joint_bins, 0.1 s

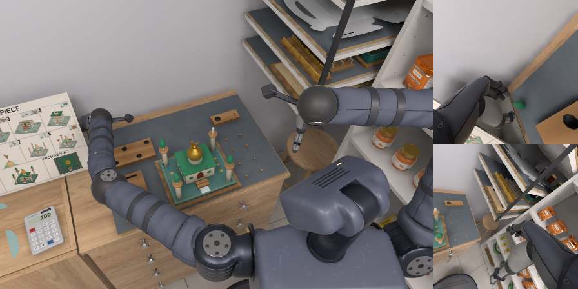R joints 156 11 -94 100 -59 105 -68, 330 0 444, 0 0 -100, 87 -50 0, 96, tips 15 -12 123, 21 106 124, 4 106 125, -13 107 122, -28 104 102. L joints 88 60 -103 47 73 -44 16, 635 669 72, -7 27 -96, -93 -36 -4, 34, tips 15 -23 124, 24 -71 126, 6 -71 125, -10 -40 66, -22 -39 60. Torso joints 644. Base. Camera -198 250 1077, 61 -4 -79, -3 -100 2

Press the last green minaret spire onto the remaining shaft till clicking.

128 128 128 128 128 128 128 255 128 128 128 128 128 128 128 128 128 128 128 128 128 128 128 124 126 127 127 125 132 133 89 128 128 128 128 128 128 128 128 128 128 128 128 128 128 128 128 128 128 128
